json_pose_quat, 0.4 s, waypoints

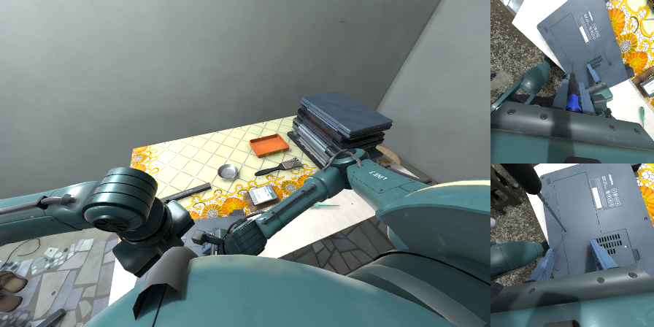R 264 32 39, 15 56 -82, 97 -25 1, 66. L 265 72 190, 1 0 -100, 54 -84 0, 17. Base. Head -20 45. Camera 105 -28 573, 67 -24 -71, -34 -94 0
{"right": {"position": [0.264, 0.032, 0.039], "rotation": [0.182, -0.752, -0.586, -0.240], "gripper": 0.066}, "left": {"position": [0.265, 0.072, 0.190], "rotation": [0.001, -0.960, -0.280, -0.003], "gripper": 0.017}, "base": [0.000, 0.000, 0.000], "head": [-0.351, 0.784]}

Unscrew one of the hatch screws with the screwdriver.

{"right": {"position": [0.266, 0.032, 0.038], "rotation": [0.179, -0.752, -0.586, -0.242]}, "left": {"position": [0.264, 0.075, 0.190], "rotation": [0.004, -0.980, 0.198, -0.001], "gripper": 0.000}}
